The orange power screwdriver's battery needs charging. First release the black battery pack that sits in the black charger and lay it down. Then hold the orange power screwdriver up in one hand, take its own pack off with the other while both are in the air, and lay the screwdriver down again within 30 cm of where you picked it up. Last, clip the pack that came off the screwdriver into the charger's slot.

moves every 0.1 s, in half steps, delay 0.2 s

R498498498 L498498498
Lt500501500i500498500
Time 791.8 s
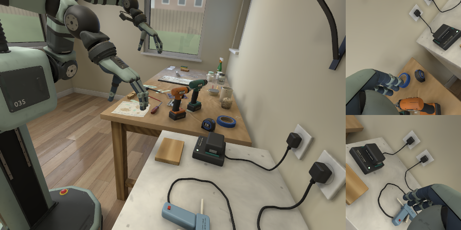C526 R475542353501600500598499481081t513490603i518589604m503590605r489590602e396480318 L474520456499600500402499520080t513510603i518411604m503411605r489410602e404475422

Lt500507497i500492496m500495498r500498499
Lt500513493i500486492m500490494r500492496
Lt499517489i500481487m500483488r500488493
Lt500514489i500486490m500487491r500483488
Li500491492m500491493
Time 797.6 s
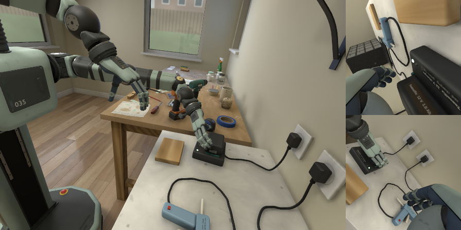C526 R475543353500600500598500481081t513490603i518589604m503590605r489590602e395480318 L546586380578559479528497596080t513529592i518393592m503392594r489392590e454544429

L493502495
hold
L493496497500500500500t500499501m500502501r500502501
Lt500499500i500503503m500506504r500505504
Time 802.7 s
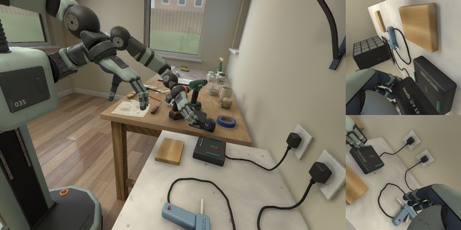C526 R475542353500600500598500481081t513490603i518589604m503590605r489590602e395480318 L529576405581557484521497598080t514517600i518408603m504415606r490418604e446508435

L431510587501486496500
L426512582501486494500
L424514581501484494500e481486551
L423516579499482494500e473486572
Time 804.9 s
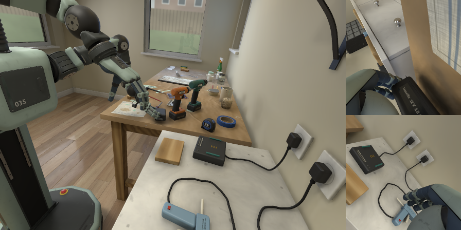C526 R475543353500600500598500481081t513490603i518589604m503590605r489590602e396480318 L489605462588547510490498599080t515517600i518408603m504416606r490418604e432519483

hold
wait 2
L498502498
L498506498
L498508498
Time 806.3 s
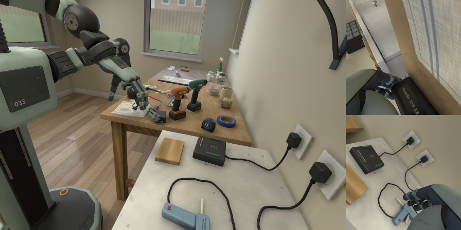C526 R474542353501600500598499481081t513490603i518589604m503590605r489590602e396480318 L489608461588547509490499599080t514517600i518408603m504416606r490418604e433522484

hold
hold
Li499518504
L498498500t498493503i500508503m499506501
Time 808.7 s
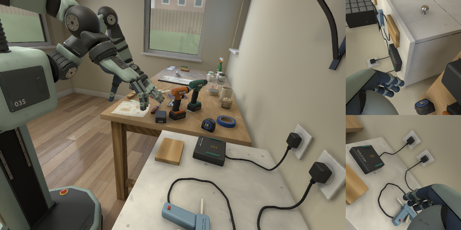C526 R475543353500600500598500481081t513490603i518589604m503590605r489590602e396480318 L490578462569570520468504595080t513511603i518412605m503414605r490414602e423488462

L527440502486476528500t500496501
L528440504486474528500i500502500m500502500
L526440505488474527500t500488502i500506501m500505500
L533446509487476525500t500501500i500499500m500501500
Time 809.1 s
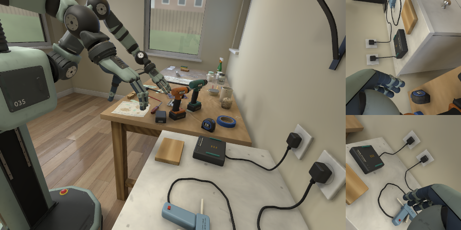C526 R475542353500600500598500481081t513490603i518589604m503590605r489590602e396480318 L495567463551583523453504588079t513507604i517415606m503415605r490415602e420483453

L545454517487478525500t500503499i500498499m500498500
L554480529490484521500t500505499
L560508538496492509500
L553522537
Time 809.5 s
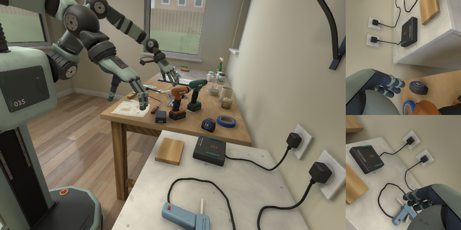C526 R474542353501600500598499481081t513490603i518589604m503590605r489590602e396480318 L503557466530593523439500579076t513505605i517416606m503416605r490415602e420482451

L541520530
L524510517
hold
hold
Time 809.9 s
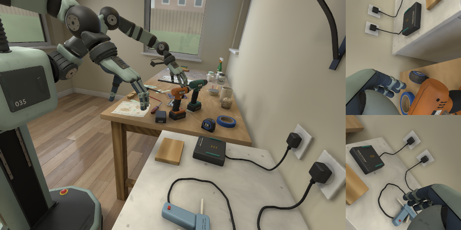C526 R475543353500600500598500481081t513490603i518589604m503590605r489590602e396480318 L514562474527594522437499578076t513506605i517419607m503415605r490415602e428492459

hold
L498502500t500501500i500495499r500501500
L502516502498500500500t500497500i500497499m500504500r500504500
L509530502t500496500i500499499m500505500r500505500
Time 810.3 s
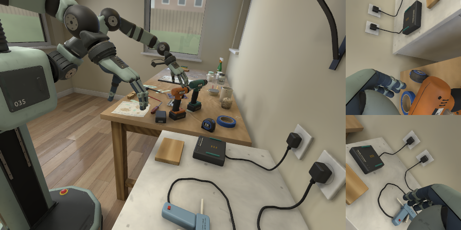C526 R475542353501600500598499481081t513490603i518589604m503590605r489590602e396480318 L514562474527594522437500578076t513506605i517419607m503415605r490415602e429493460

L511538504498500500500t500496500i500500499
L511538504i500498499
L509532502
L507524503498498498500
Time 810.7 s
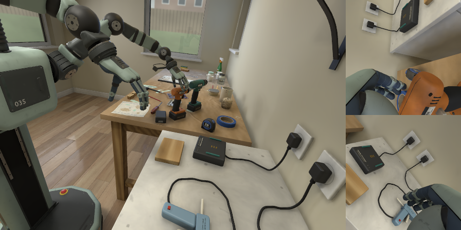C526 R475543353500600500598500481081t513490603i518589604m503590605r489590602e396480318 L516569475526594521437500578069t513502605i517421607m503420605r490420602e432497462

L502514500t500493501m500502500
L498502498500500500500t500500499i501493498m500501500
Lt500501499i501497498
Lt500501499i500497498m500501500r500502500
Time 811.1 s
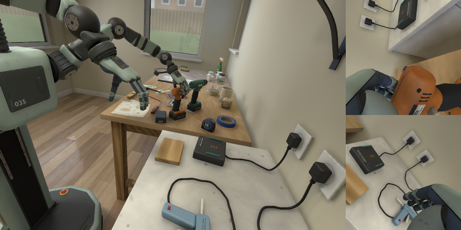C526 R475542353500600500598500481081t513490603i518589604m503590605r489590602e396480318 L518574476526594520436501577065t513499605i517421607m503421605r490420602e434501463

Lt500496500i500498499m500504500r500505500
Lt500494500m500505500r500506500
Lt500494500i500497498m500505500r500506500
Lt500494500i500494498m500505500r500505500
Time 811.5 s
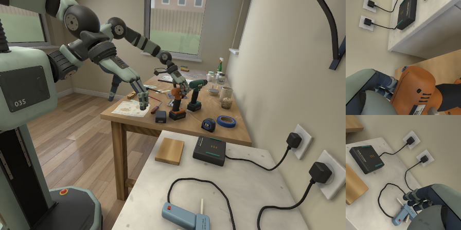C526 R475542353500600500598500481081t513490603i518589604m503590605r489590602e396480318 L518573476526594520437501577063t513498604i517420607m503424605r490423602e434501463

Lt500495500i500492498m500505500r500505500
Lt500495500m500505500r500505500
Lt500495500m500505500r500505500
Lt500496500m500505500r500505500
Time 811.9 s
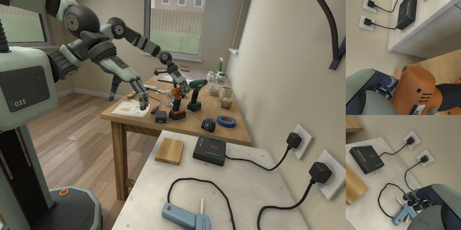C526 R475542353500600500598500481081t513490603i518589604m503590605r489590602e396480318 L518573476526594520437501577055t513491604i517416606m504430605r490430602e434501463

Lt500496500m500501500r500505500
Lt500497500m500499500r500499500
Lt500494499i500504501m500503499r500495500
Lt501479495i500513503m500508498
Lt503466489i500522503m500513497
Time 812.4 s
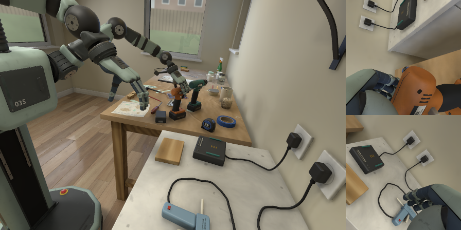C526 R475543353500600500598500481081t513490603i518589604m503590605r489590602e396480318 L518573475526594520437501577051t513487604i517413605m504432606r490433602e434501463

Lt503465487i500521502m500515497r500501500
Lt502468487i500516500m500521495r500507499
Lt501468486i500515499m501523494r500506500
Lr500506500
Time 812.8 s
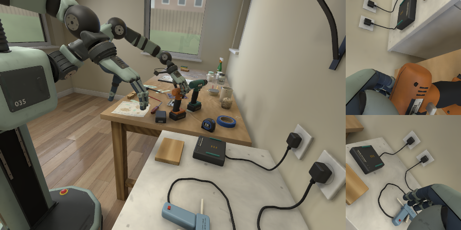C526 R475542353500600500598500481081t513490603i518589604m503590605r489590602e396480318 L518574476526594520437501577037t515479604i517428608m503430606r490429602e434501463

Lt501466485i500510499m501521494
hold
hold
hold
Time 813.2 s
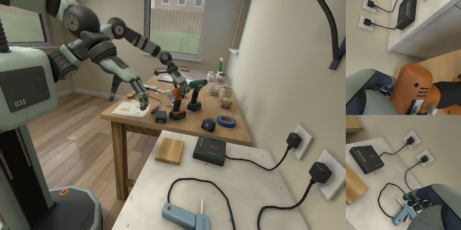C526 R475543353500600500598500481081t513490603i518589604m503590605r489590602e396480318 L518574476526594520437501577035t515480604i517432608m503432606r490432602e434501463

L496494499
Lt499467485r501505499
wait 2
Rt500499500i500501500
Rt500494498i500507497m500504498r500502499
Rt498487493i500514492m500511494r500508496
Rt499483489i500517489m500516490r500513492
